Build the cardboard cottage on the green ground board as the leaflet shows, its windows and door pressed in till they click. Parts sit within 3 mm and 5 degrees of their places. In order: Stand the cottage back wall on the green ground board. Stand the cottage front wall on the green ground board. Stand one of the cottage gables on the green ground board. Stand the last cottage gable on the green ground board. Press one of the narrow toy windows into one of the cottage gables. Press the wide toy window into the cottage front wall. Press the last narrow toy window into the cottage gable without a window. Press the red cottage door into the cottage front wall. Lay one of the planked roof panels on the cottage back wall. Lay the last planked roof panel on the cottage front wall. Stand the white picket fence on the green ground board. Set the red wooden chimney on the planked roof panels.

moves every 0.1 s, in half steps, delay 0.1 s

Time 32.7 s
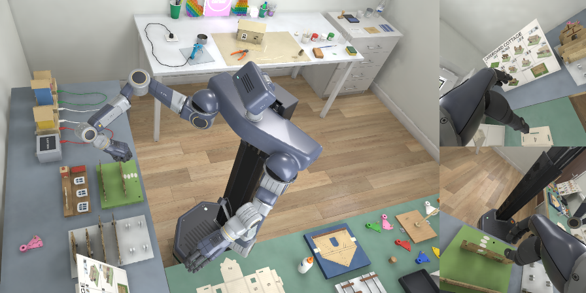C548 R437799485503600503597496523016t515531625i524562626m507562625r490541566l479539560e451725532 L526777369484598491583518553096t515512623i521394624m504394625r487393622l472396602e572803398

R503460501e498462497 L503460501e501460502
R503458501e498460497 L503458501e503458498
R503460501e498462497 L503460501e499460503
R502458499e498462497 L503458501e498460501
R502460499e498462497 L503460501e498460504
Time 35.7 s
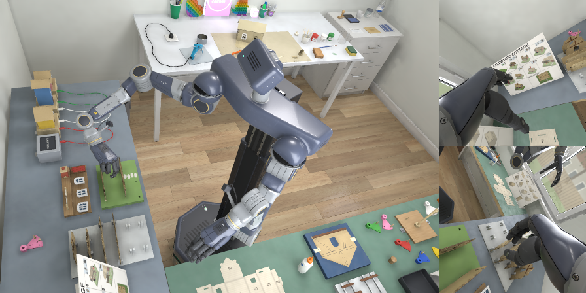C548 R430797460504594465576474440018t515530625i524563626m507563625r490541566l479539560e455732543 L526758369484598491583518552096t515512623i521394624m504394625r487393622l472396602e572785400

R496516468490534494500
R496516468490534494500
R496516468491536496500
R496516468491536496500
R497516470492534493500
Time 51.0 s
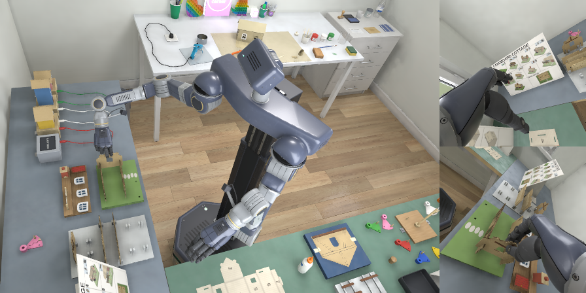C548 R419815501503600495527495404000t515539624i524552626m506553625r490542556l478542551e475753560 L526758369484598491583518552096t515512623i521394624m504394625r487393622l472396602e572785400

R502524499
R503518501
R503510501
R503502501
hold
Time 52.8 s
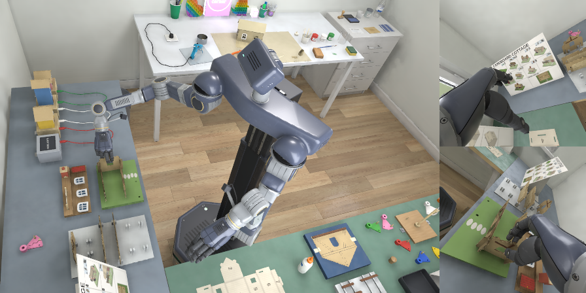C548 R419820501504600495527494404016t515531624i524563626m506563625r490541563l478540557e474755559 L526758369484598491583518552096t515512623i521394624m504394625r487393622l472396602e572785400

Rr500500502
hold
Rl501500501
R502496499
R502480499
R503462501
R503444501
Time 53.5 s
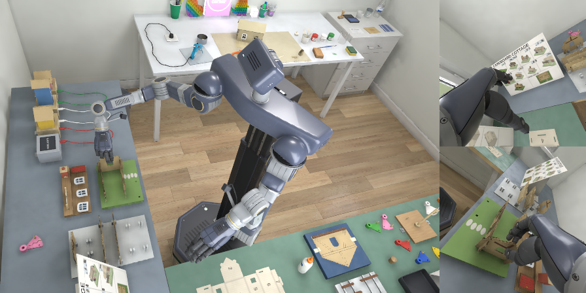C548 R419818501503600495528494404017t515531624i524563626m506563625r490540566l479540559e474753560 L526758369484598491583518552096t515512623i521394624m504394625r487393622l472396602e572785400

R504434500e494470515
R504434500e494466515
R504442500
R502464499
hold
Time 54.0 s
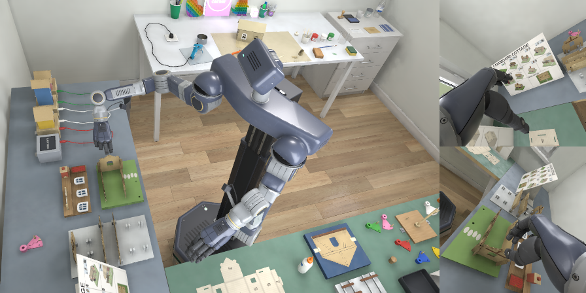C548 R419802501503600495527494404017t515531624i524563626m506563625r490540566l479540559e474747564 L526758369484598491583518552096t515512623i521394624m504394625r487393622l472396602e572785400

hold
hold
R503498501
hold
B501498496
B504495488
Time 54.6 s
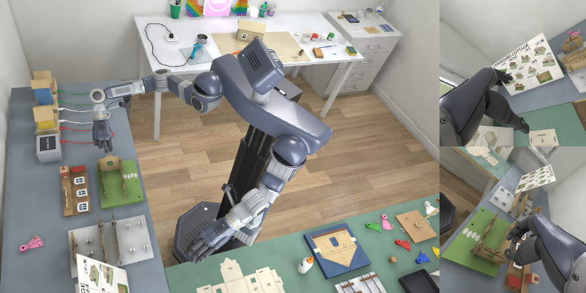C548 R419802501503600495527494404017t515531624i524563626m506563625r490540566l479540559e474747564 L526758369484598491583518552096t515512623i521394624m504394625r487393622l472396602e572785400

B507492480
B510488472
B512484464
B515481456
R502500503500500500500 B517478449
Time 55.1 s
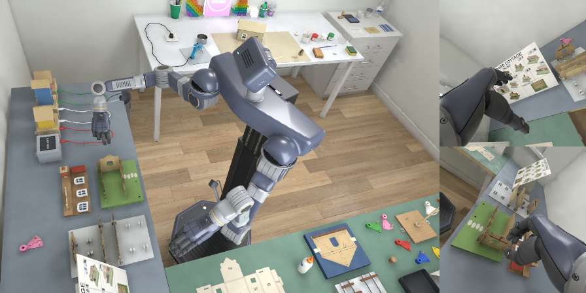C548 R414802517503600495518494402017t515531624i524563626m506563625r490540566l479540559e475747576 L507758376483598493588518544096t515512623i521394624m504394625r487393622l472396602e553785403

B518476443
B520473437
B522470432
B523468427
B524467424
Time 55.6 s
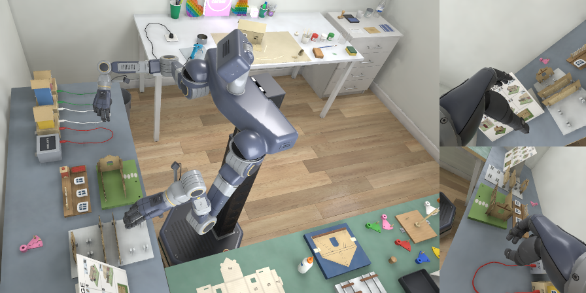C548 R408802558501600494494494400017t515531624i524563626m506563625r490540566l479540559e481747602 L465758398482598497596518522096t515512623i521394624m504394625r487393622l472396602e515785415

B525466421
B525465419
B525464417
B526464417
B526464418
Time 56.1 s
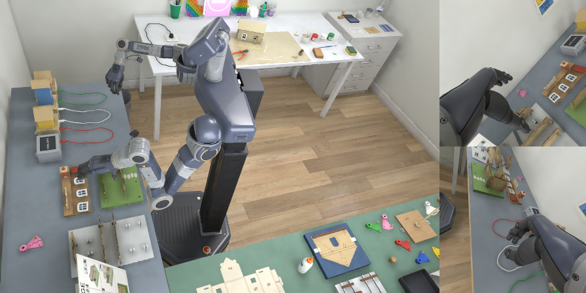C548 R415802611500600494464494407017t515531624i524563626m506563625r490540566l479540559e499747631 L421758441482598502598518492096t515512623i521394624m504394625r487393622l472396602e473785442

B525465420
B525466422
B524467425
B523469429
B521472434
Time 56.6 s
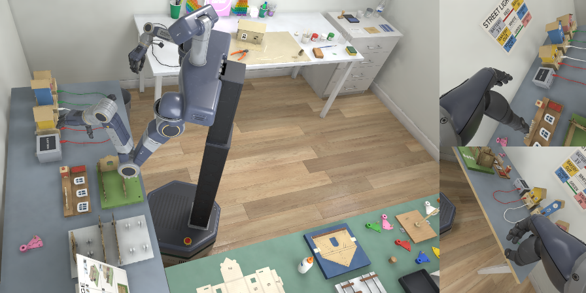C548 R436802658498600494439494421017t515531624i524563626m506563625r490540566l479540559e522747652 L393758494483598507591518463096t515512623i521394624m504394625r487393622l472396602e443785479

B519474439
B517476445
B516479452
B514483459
B511486467
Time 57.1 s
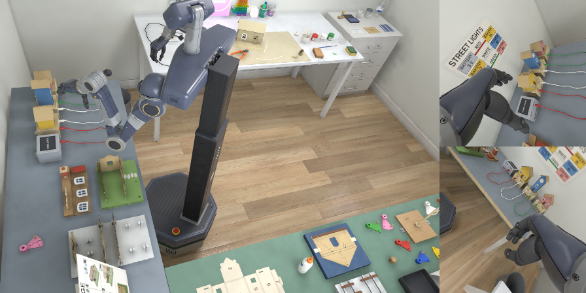C548 R460802686497600495423494436017t515531624i524563626m506563625r490540566l479540559e541747662 L383758536485598510582518445096t515512623i521394624m504394625r487393622l472396602e429785508

B508490475
B506493483
B503497491
hold
hold
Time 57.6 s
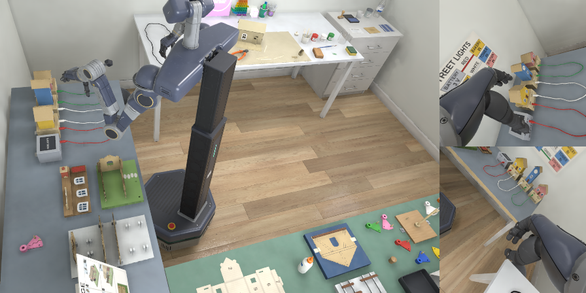C548 R469802694496600495419494442017t515531624i524563626m506563625r490540566l479540559e546747664 L381758550486598511578518439096t515512623i521394624m504394625r487393622l472396602e426785516

hold
hold
hold
hold
hold
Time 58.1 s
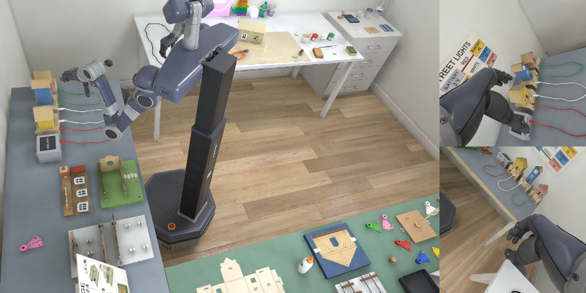C548 R469802694496600495419494442017t515531624i524563626m506563625r490540566l479540559e546747664 L381758549486598511578518440096t515512623i521394624m504394625r487393622l472396602e426785516

hold
hold
Lr500503501
Li501500500m501500500r500525500l501510505
Li502500500m502500500r501555484l504540505
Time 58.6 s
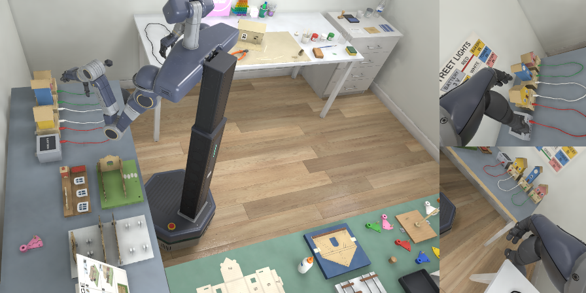C548 R469802694496600495419494442017t515531624i524563626m506563625r490540566l479540559e546747664 L381758549486598511578518440096t515512623i521394624m504394625r487401623l472398603e426785516

Li502500500r502558458l507562483
Lr502537446l506551456
Lr501512463l503523457
Ll500502475
Lr500499497l500499494
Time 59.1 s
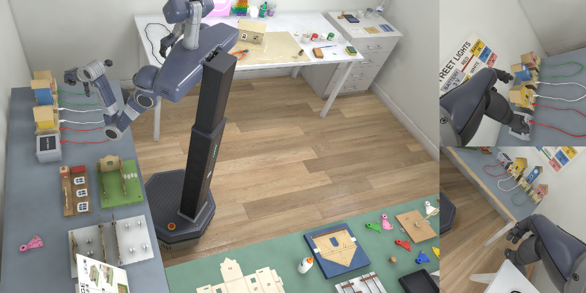C548 R469802694496600495419494442017t515531624i524563626m506563625r490540566l479540559e546747664 L381758549486598511578518440096t515512623i523394624m506394625r490460567l479462563e426785516

L501504497501500502500t500495501i500508501m500505500l500499496
L499516498498496508500t500488501i500515501m500512500
L497532495495492516500t500488501i501514500m500512500
L495546491496488525500t500487500i501511500m500512500
L496556484496484530500t500488500i500512500m500512500
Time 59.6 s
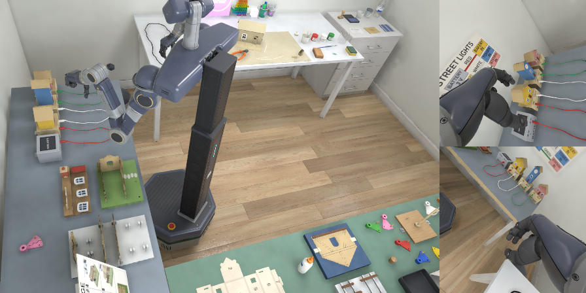C548 R469802694496600495419494442017t515531624i524563626m506563625r490540566l479540559e546747664 L380765549474596508578526443074t515498624i524411625m506407625r490459567l478461560e439792513

L498564476494482531500t500487500i500513500m500512500
L498566464494480531500t500488500i500512500m500512500
L500568447495478528500t500489500i500512500m500512500
L503568432496476525500t500490500i500512500m500512500
L507564418497474520500t500491500i500505500m500512500
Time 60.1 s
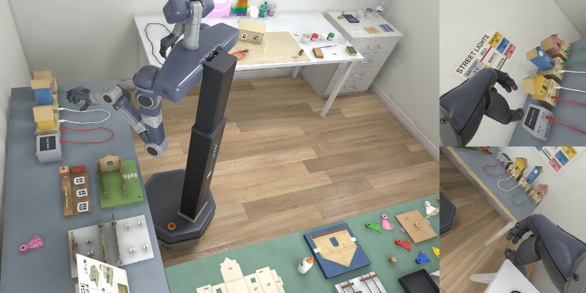C548 R469802694496600495419494442017t515531624i524563626m506563625r490540566l479540559e546747664 L378783537450587496579544457036t515480624i524431625m506427625r490459567l478461560e483794504

L509556410499476514500t500490500i500505500m500505500
L510548407501478511500t500497500i500503500m500505500
L512542404501480506500t500496500m500504500
L513534401503480501500t500496499i500502499m500503499r500500499
L514530398503480498500t501485496i499507498m500507497r500500497l501500498
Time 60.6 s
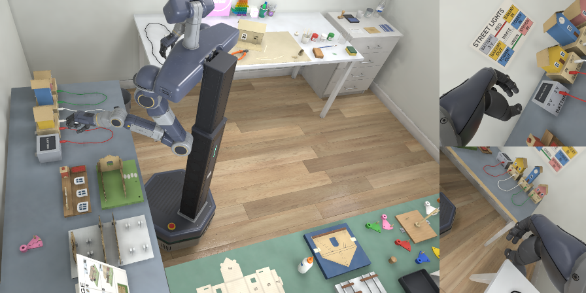C548 R469802694496600495419494442017t515531624i524563626m506563625r490540566l479540559e546747664 L381795511446583486583550474020t515471624i524437625m506436625r490459566l478461560e504785503

L515526397505482497500t500496499i500502499m500502499r500500499l501500500
L517522396506484494500t501491498i499505499m500505499r500500498l501500498
L517518396505484493500t499506502i500496501m500497502r500500501l500500501
L517518396506484490500
L517514396507484489500t499507502
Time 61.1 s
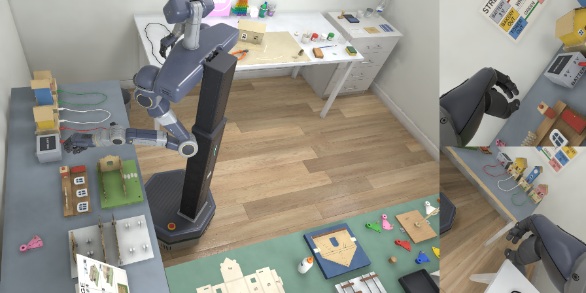C548 R469802694496600495419494442017t515531624i524563626m506563625r490540566l479540559e546747664 L385801484453587482588546490014t515467624i523438625m506438625r490460565l478461559e507782498

L519512395507486489500
L519510395507486489500
L521510394507486487500
L520508392508486486500
L520508392508486486500
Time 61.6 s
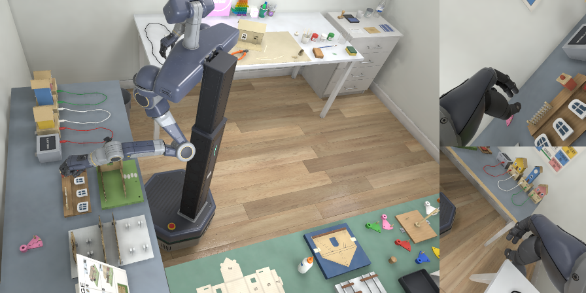C548 R469802694496600495419494442017t515531624i524563626m506563625r490540566l479540559e546747664 L391804456466593484594535505018t515470625i523437625m506437625r490459566l478461559e501784491

L521506394507486484500
L521504394509488483500
L521502391510488485500
L521502391510488485500
L521502391509488483500
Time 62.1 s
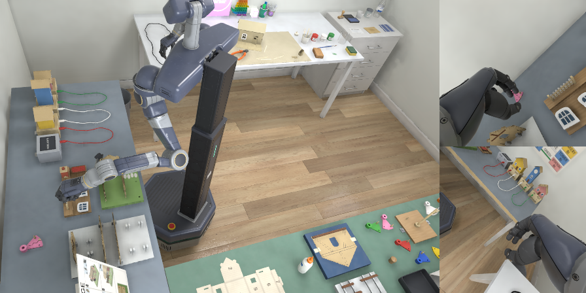C548 R469802694496600495419494442017t515531624i524563626m506563625r490540566l479540559e546747664 L396806427482598491597519518018t515470625i523437625m506437625r490459566l478461559e496779472

L521500394509488483500
L518498402508488486500
L516498415508490486500
L513502430507494487500
L512510447504496491500
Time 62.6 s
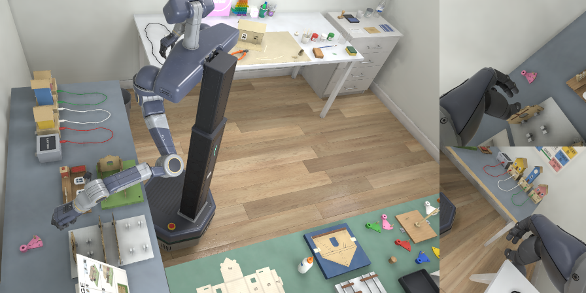C548 R469802694496600495419494442017t515531624i524563626m506563625r490540566l479540559e546747664 L401806403497600499596503527018t515470625i523437625m506437625r490459566l478461559e490766454

L509526463503496494500
L507538475502496496500
L505526488
hold
L502500499
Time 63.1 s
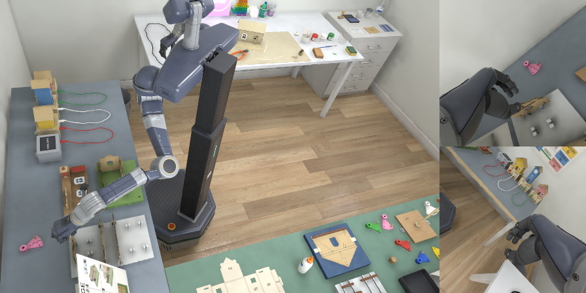C548 R469802694496600495419494442017t515531624i524563626m506563625r490540566l479540559e546747664 L402812397500600501595500530018t515470625i523437625m506437625r490459566l478461559e487765452

hold
L502502499
L508510493500498500500
L512518489498496501500
L511524491
L509528495500498500500
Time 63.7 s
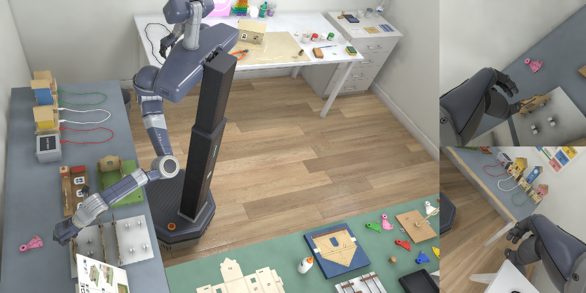C548 R469802694496600495419494442017t515531624i524563626m506563625r490540566l479540559e546747664 L404816396500600500595500531018t515470625i523437625m506437625r490459566l478461559e487767453

L503528498
L502528499
L500526500
L500522500
hold
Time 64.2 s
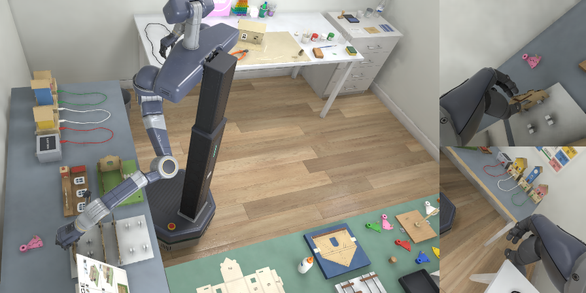C548 R469802694496600495419494442017t515531624i524563626m506563625r490540566l479540559e546747664 L404823396500600500595500532018t515470625i523437625m506437625r490459566l478461559e486769454

L502502499
Lt500498500m500501500
Lt500494500i500503501m500505500
hold
Lt500495500i500505500m500505500
Lt500495500i500507500m500505500
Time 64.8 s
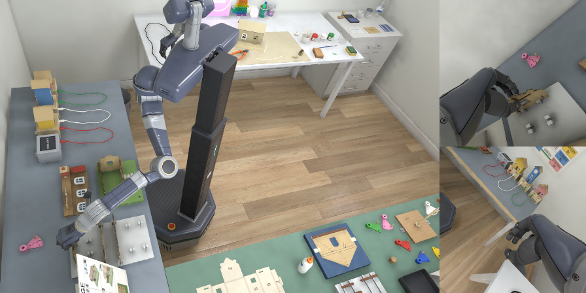C548 R469802694496600495419494442017t515531624i524563626m506563625r490540566l479540559e546747664 L405823396500600500595500532009t515465625i523439626m506441625r490459566l478461559e486769454

Lt500495500i500506500m500505500
Lt500495500i500506500m500505500
Lt500498499i500502499m500501499
Lt501493497i499503498m500503498r500500499l501500499
Lt501489496i499504498m500504497r500500497l501500497
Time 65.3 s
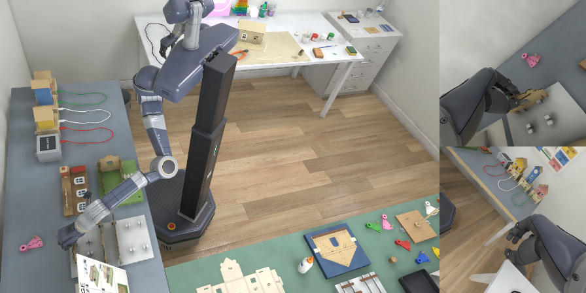C548 R469802694496600495419494442017t515531624i524563626m506563625r490540566l479540559e546747664 L405823396500600500595500532001t515462625i524446626m506445626r490459566l478461559e486769454

hold
Lm500505498r500500497l501500497
L502488499i499505498r500500497l501499498
L502470499l501499498
L503452501500502500500r500500497l500500498
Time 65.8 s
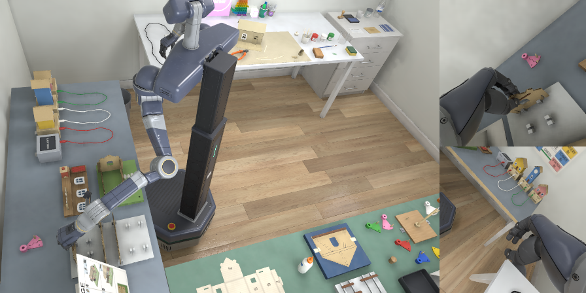C548 R469802694496600495419494442017t515531624i524563626m506563625r490540566l479540559e546747664 L405822396500600500595500532000t515460624i524446625m507446625r490460561l479460555e486768454

L503444505500504500500
L505446513500508500500r500499497l500500498
L510458522500516500500
L514468533500522500500
L516474541500528500500r500499498l500499499
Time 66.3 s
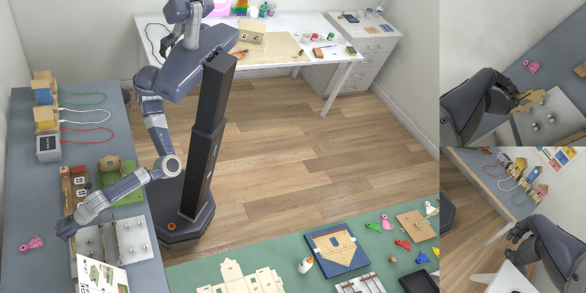C548 R469802694496600495419494442017t515531624i524563626m506563625r490540566l479540559e546747664 L406809399500600499597500523000t515460624i523446625m507446625r490459558l479460552e491764453

L519474546502532499500e515502510
L521472553502536499500e507514517
L522474554502538499500e505516518
L523476556502538499500m499505497r500499499l500499499
L523476556502538499500
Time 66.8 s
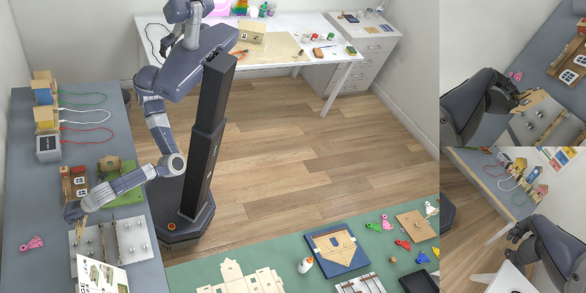C548 R469802694496600495419494442017t515531624i524563626m506563625r490540566l479540559e546746664 L412801413500600499600500492000t515460624i523446625m507446625r490458556l478459551e494767457

L524476555500538500500
L524480555503538501500
L523482556502538499500
L522484554502538499500
L522484554502538499500
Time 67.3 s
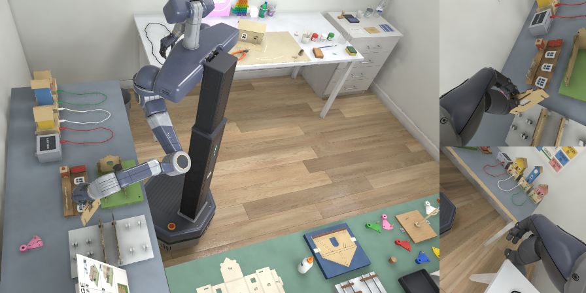C548 R469802694496600495419494442017t515531624i524563626m506563625r490540566l479540559e546746664 L418795429500600499590500457000t515460624i524446625m506446625r490457556l478458551e499765458

L523486556502538499500
L523488556502538499500
L523490556502538499500
L522492554500538500500
L522494554500538500500
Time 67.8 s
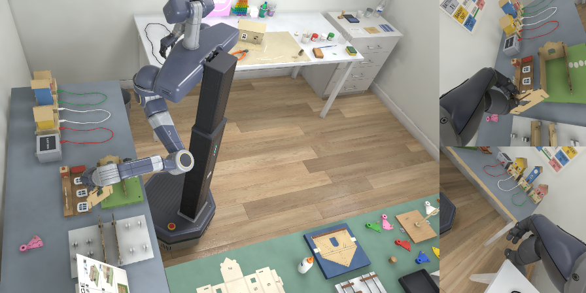C548 R469802694496600495419494442017t515531624i524563626m506563625r490540566l479540559e546746664 L424792444500600499569500428000t515460624i524446625m506446625r490457556l478458551e501764459

L522494554502536499500
L521496550502534499500
L520498544502530499500e507496501
L517504539503526501500e505498502
L514512533502524499500
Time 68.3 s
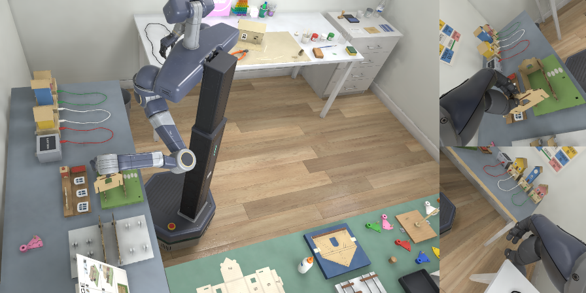C548 R469802694496600495419494442017t515531624i524563626m506563625r490540566l479540559e546747664 L429791458500600500543500410000t515460624i524446625m506446625r490457556l478458551e503764460

L510524526502518499500
L506538515500512500500
L502532508
L501514502
hold
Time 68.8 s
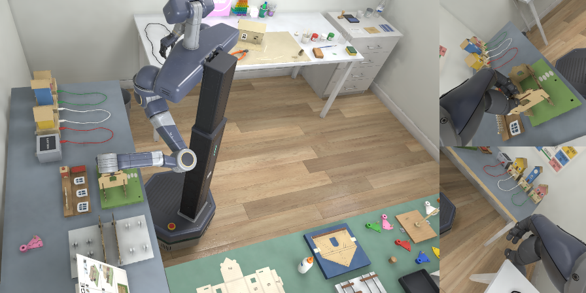C548 R469802694496600495419494442017t515531624i524563626m506563625r490540566l479540559e546747664 L431798463500600500532500405000t515460624i524446625m506446625r490457556l478458551e504767463

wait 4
L499502498
hold
hold
L501500497
L502504496503502501500
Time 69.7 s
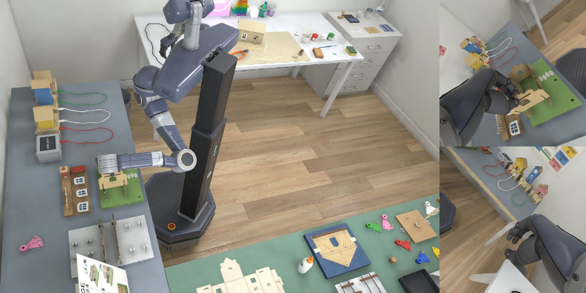C548 R469802694496600495419494442017t515531624i524563626m506563625r490540566l479540559e546747664 L431798463500600500532500405000t515460624i524446625m506446625r490457556l478458551e504767463

L503508498504502502500
L503510498504502502500
L503508498504502502500
hold
hold
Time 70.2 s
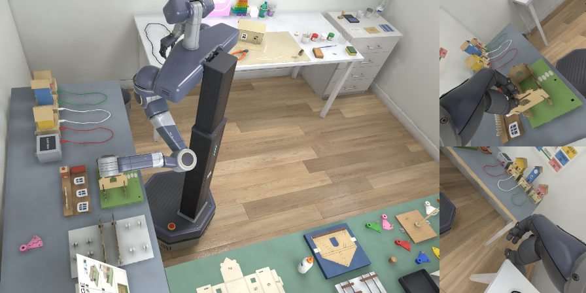C548 R469802694496600495419494442017t515531624i524563626m506563625r490540566l479540559e546747664 L432800463498600503530503405000t515460624i524446625m506446625r490457556l478458551e504768464

hold
L501502497
L501508497
L502512499
L502512499
L500510500
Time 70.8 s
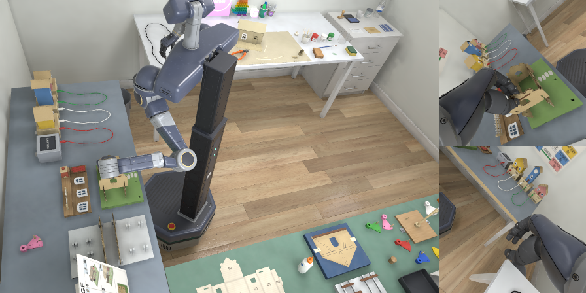C548 R469802694496600495419494442017t515531624i524563626m506563625r490540566l479540559e546747664 L432802463498600503530503405000t515460624i524446625m506446625r490457556l478458551e504768465

L499510498
L501512497
L502512499
L500512500
L499512498
